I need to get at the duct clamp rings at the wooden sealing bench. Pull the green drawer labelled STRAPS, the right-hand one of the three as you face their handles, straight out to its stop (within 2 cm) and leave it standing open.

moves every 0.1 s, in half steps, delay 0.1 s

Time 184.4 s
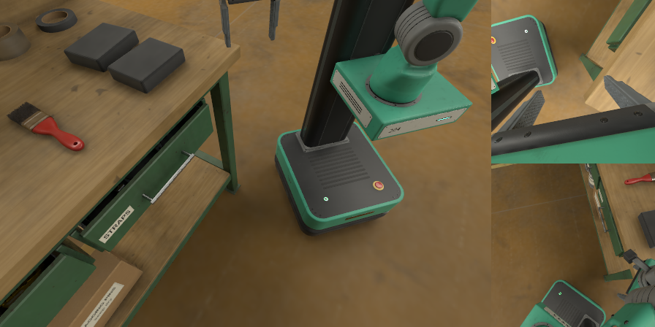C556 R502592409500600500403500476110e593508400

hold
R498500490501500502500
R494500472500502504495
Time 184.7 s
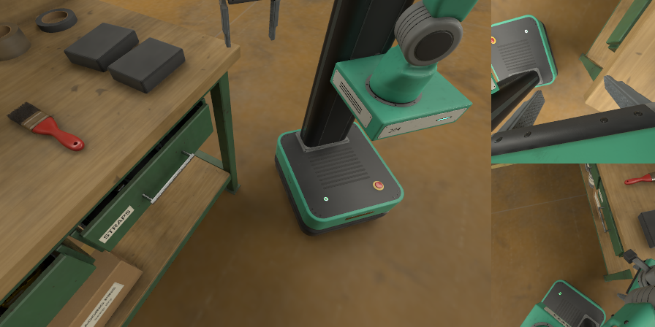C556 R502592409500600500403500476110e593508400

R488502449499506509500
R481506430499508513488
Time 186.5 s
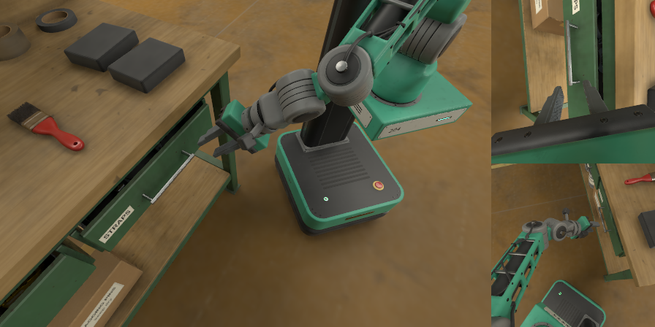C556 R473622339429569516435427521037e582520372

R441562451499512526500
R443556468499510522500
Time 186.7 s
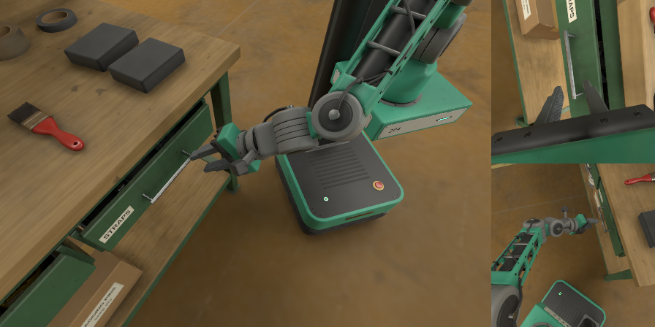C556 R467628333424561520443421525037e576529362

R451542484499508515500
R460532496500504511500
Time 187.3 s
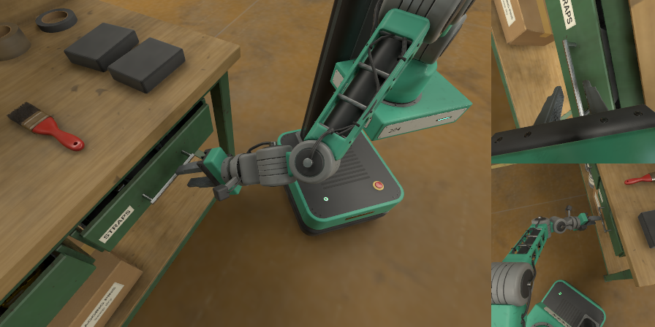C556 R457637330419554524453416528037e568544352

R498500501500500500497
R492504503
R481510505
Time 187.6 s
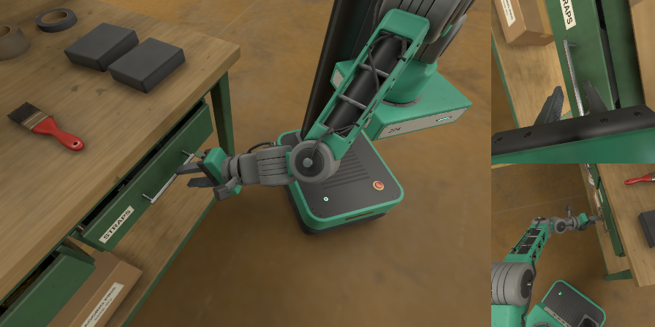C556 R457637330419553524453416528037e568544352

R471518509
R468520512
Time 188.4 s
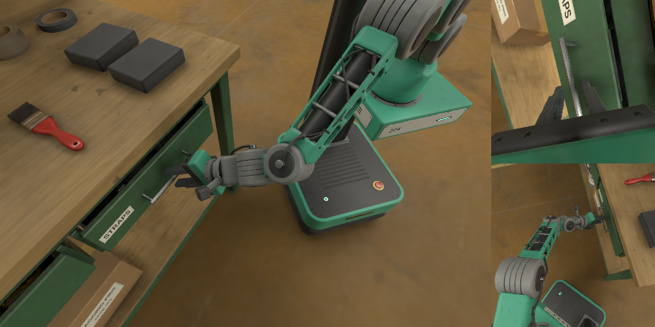C556 R447643333419554524453416528034e561552352

hold
hold
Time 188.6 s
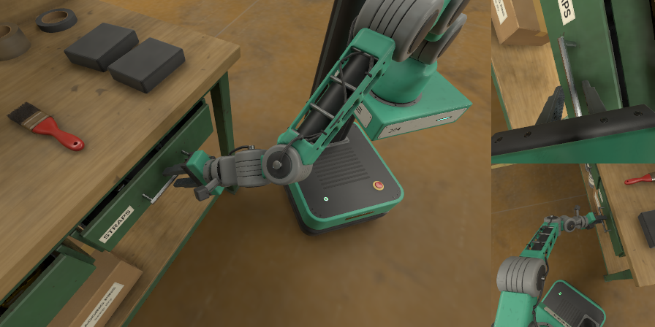C556 R446644334419553525454416528034e561552352

R502500499500500500466
hold
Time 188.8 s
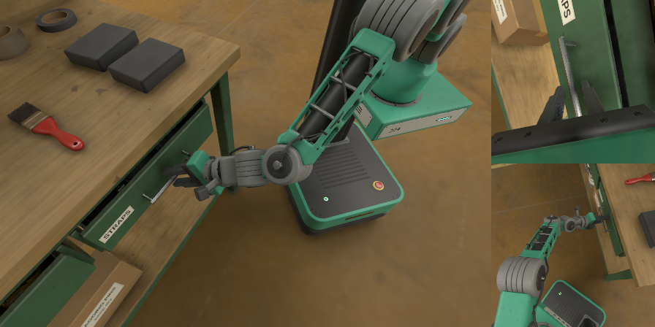C556 R446643334419553525454416528031e561552352

hold
hold
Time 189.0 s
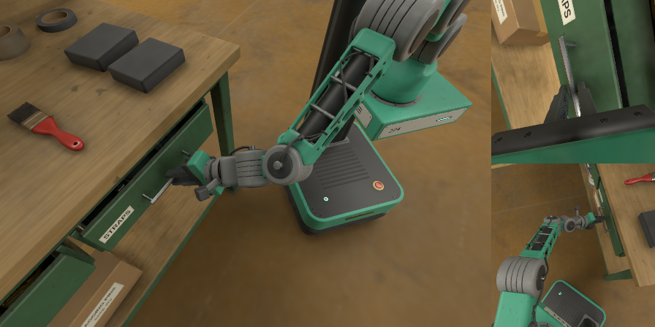C556 R446643334419553524454416528014e561552352

hold
hold
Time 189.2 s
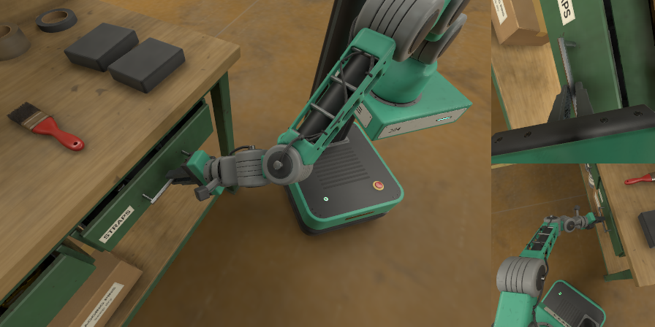C556 R446643334419553525454416528011e561552352

hold
R511502494
R524502485
R545502473
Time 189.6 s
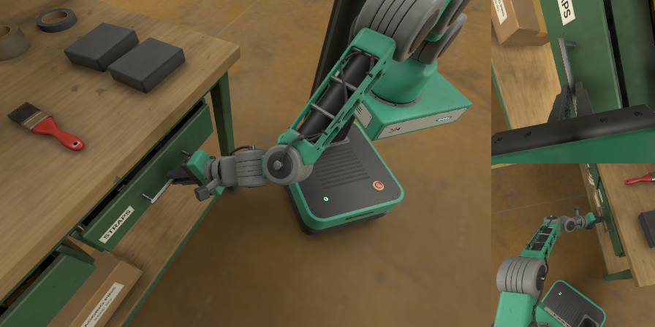C556 R447643334419553524454416528011e561552352

R561502464
R577502454
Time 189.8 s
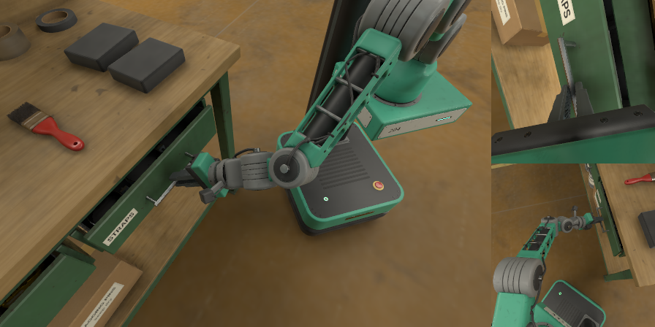C556 R450643331419553524454416528012e563551351

R589502448
R598502442
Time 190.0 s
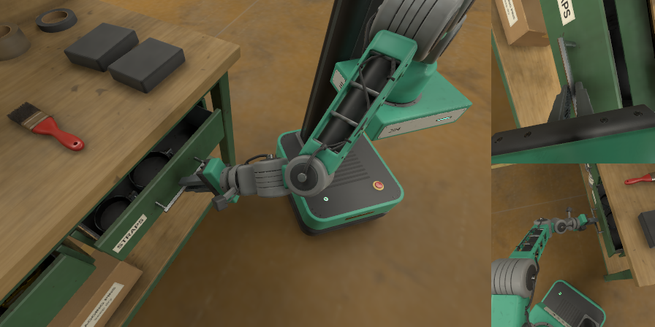C556 R458643327419553524454416528012e567550349

R596502443
R596502443
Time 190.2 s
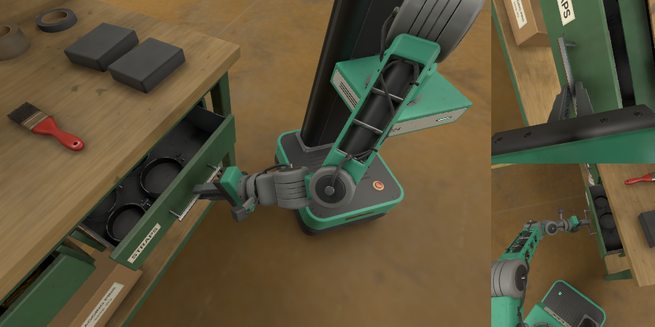C556 R468643321419553524454416528012e572549345

R598502442
R596502443
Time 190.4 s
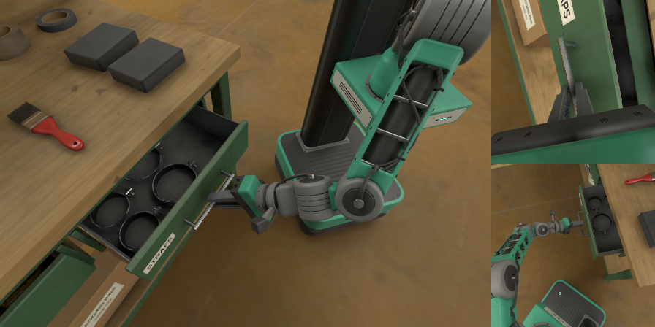C556 R477643315419553524454416528012e578549342

R598502442
R599502444
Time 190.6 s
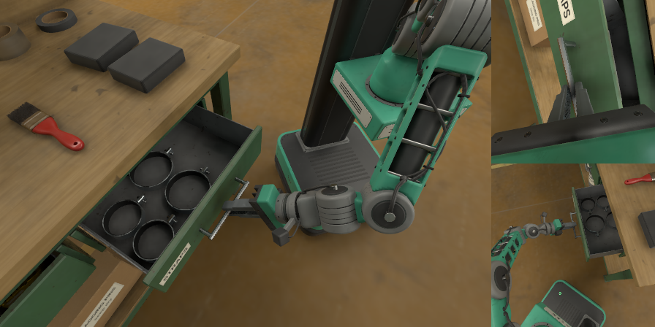C556 R487643309419553525454416528012e583549339

R597502445
R586502451
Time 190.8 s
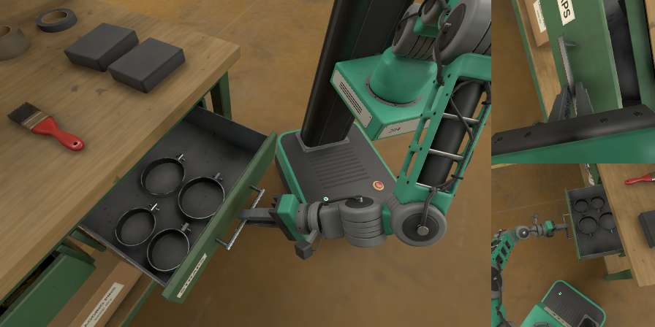C556 R497643303419553525454416528012e589550336

R574502458
R555502469
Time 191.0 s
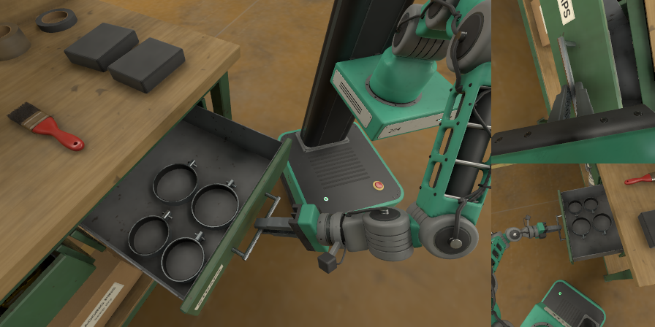C556 R506643298419553525454416528012e594551334

R541502478
R522502490
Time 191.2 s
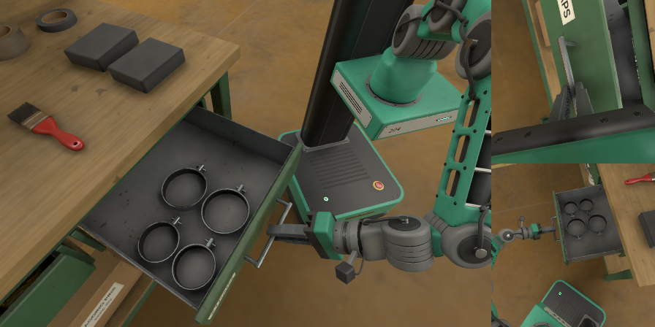C556 R512643294419553525454416528012e597553332

hold
hold
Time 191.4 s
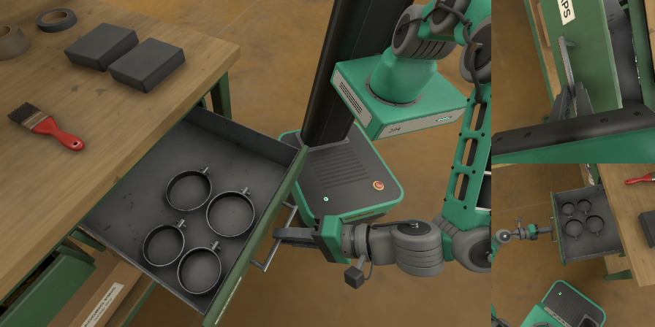C556 R515643292419553525454416528012e598553332

R520502490
R539502479
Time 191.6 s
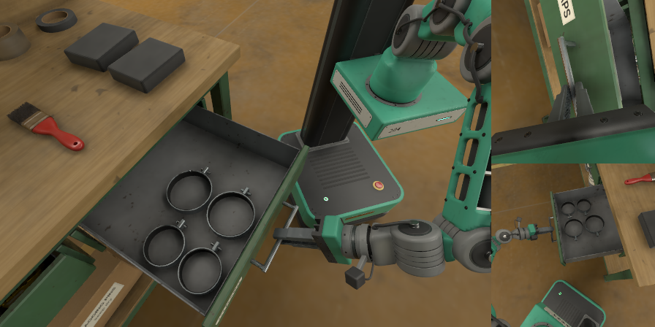C556 R515643292419553525454416528012e598553332

R555502469
R555502469
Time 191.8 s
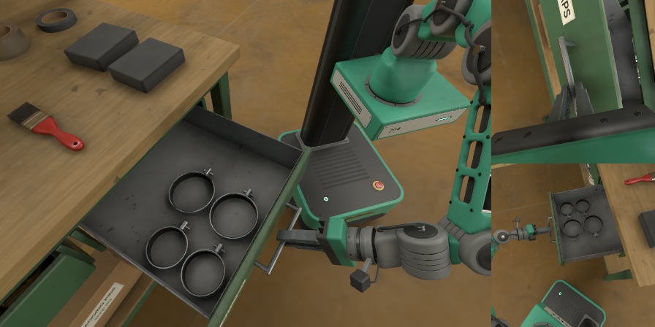C556 R518643290419553525454416528012e600554331

R547502472
R540502477
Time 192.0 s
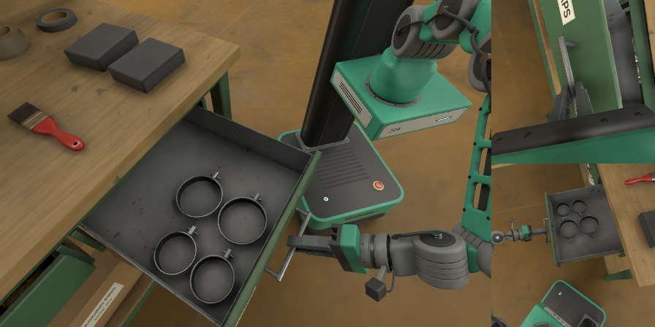C556 R523643287419553525454416528012e603556329

R530502483
R525502487
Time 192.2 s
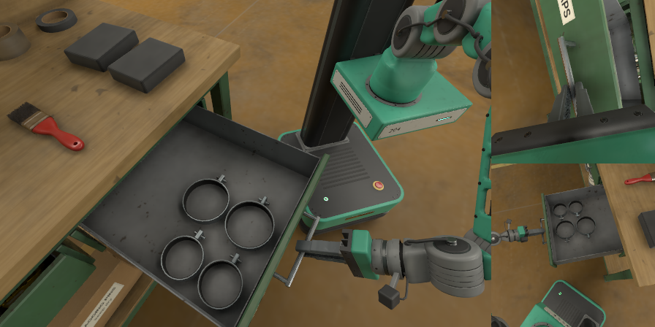C556 R527643285419553525454416528012e605558328

R514502493
hold
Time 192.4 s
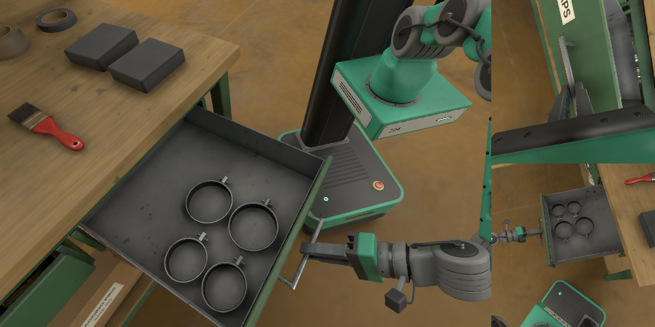C556 R529643284419553525454416528012e606558327

hold
R514502493499498498521
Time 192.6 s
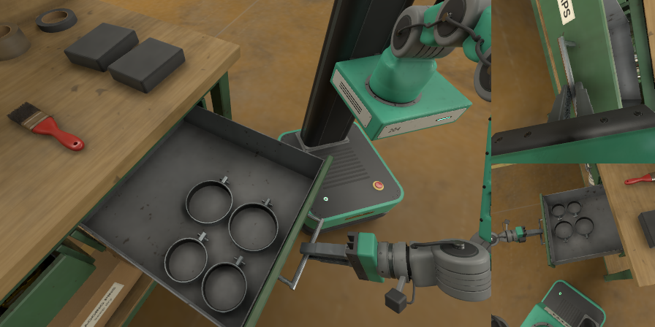C556 R529643284419553525454416528012e606558327

hold
hold
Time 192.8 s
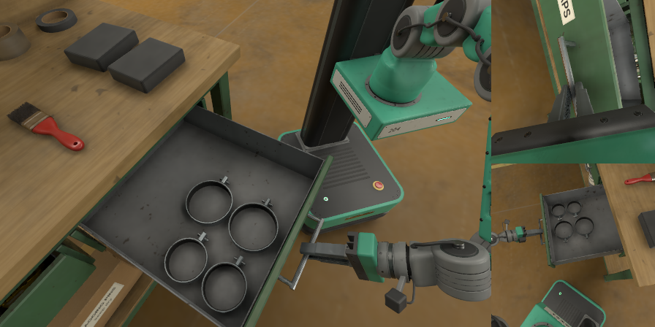C556 R529643284419553525454416528011e606558328

hold
R505498496
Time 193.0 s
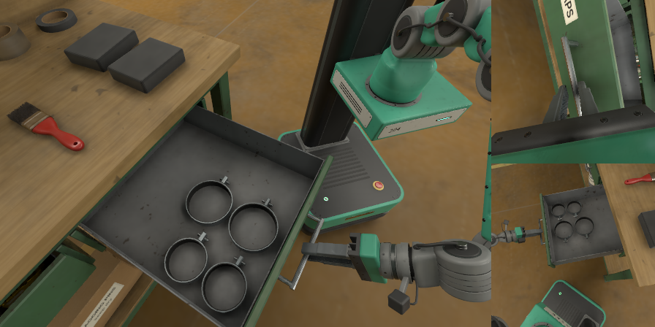C556 R531644283419553524453416527025e607558328

R498498501
R502494499
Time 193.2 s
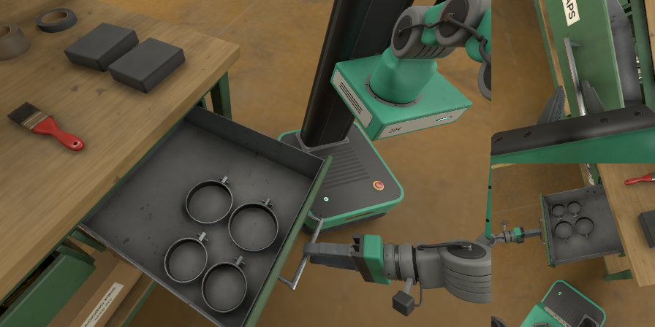C556 R531644283419553524453416527033e608558327

R514488497
R531476491497500499500
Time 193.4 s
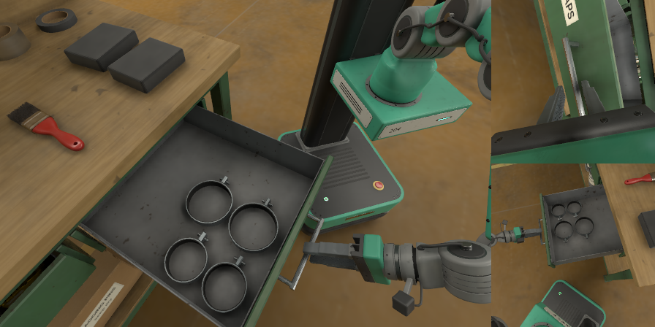C556 R532643283419553524453416528033e608558327

R546464487496500495500
R558450483493500488516
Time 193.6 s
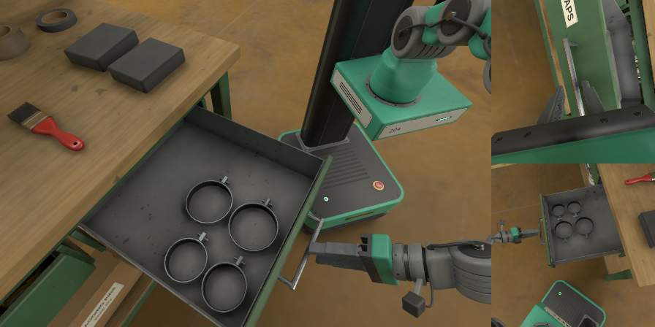C556 R535640282419554524453417529033e609557328

R565440480489500481500
R561438480488500479528
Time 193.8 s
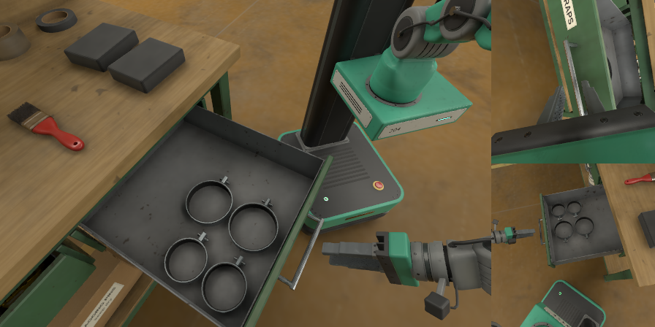C556 R541635280422559522448420531033e611552330

R549440484490500480500
R534452489493502486528
